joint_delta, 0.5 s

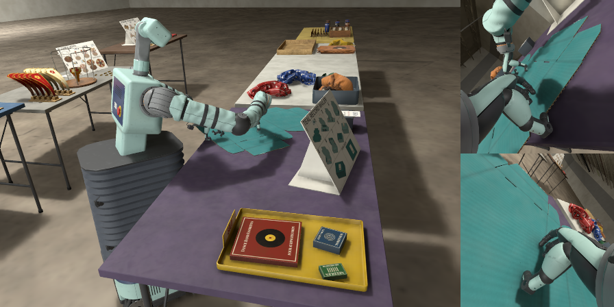R joints 71 40 -50 77 104 -72 -11, 602 -70 6, 0 0 -100, 31 95 0, 39, tips 12 4 95, 13 74 96, 5 37 63. L joints 68 20 -78 126 53 -132 135, 382 -60 4, 22 -6 -97, -94 26 -22, 29, tips 13 -11 90, 13 -67 91, 5 -37 62. Torso joints 154. Base. Camera -257 -1576 698, 38 82 -43, 89 -45 -6

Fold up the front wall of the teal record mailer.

R496497501495500503492503t500498502i500502500m500501499 L506501410522332458560500t500500500i500500500m500501500 T499 B500500500
